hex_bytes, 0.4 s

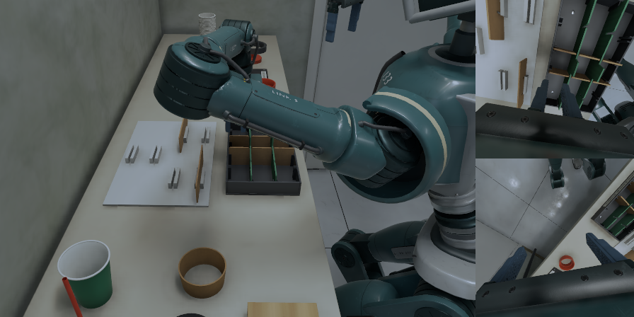R 280 322 1034, 0 100 0, -66 0 -76, 110. L 1 461 775, 0 100 0, 100 0 -1, 24. Base. Camera 573, 1 58 81, 100 -1 0

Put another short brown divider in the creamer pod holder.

8008008008008008000005894F3895800800800C77800800800
